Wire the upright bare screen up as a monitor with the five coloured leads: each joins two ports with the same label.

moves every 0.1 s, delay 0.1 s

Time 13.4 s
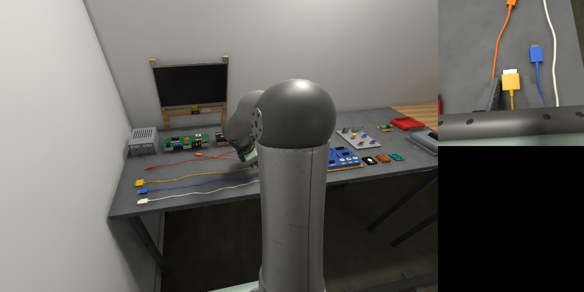C540 R546633378554583510518500402027e525530300 E490540

hold
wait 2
R500486500
R498472499500499500500
R486467494500494500500
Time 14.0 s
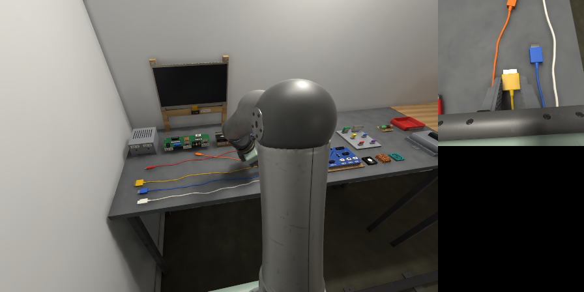C540 R546629378554583510519500402027e526528297 E490540

R471471489500487500500
R456478484500481500500
R446485482499478500500
R440489485499476500500
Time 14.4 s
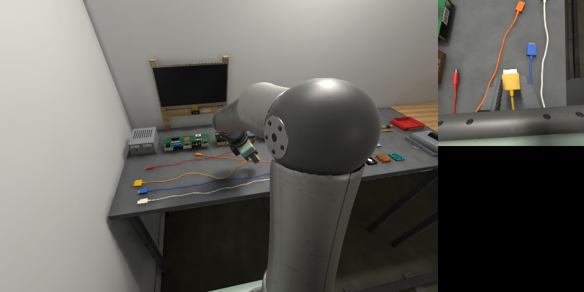C540 R531617372550583522540500408027e527524283 E490540

R439489492500474500500
R442488511500472500500
R447488531500471500500
R458491547500473501500
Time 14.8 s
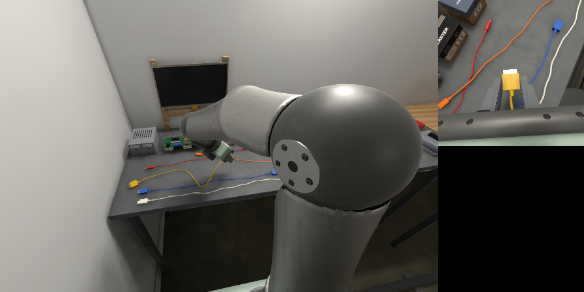C540 R505612373538583540573499432027e524524282 E490540

R467491556500475501500
R473492561500477500500
R473492561501477500500
R473492561501477501500
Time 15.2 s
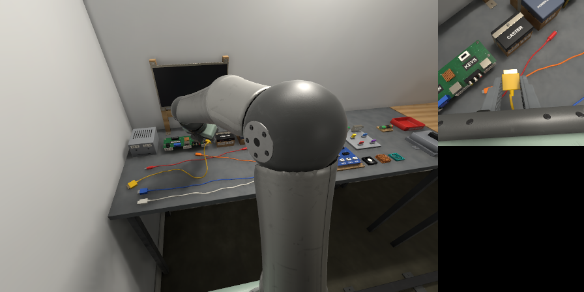C540 R490608397521584550593499463027e520529296 E490540

R474492559501477501500
R476493555501478501500e503523542
R479495549501481501500
R486500540500485501500
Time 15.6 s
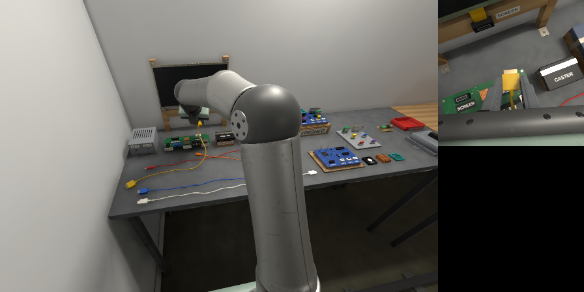C540 R478604421502584555600500496027e520538314 E490540

R491504531500488500500
R496507525501490500500
R497509520501491500500
R499506511
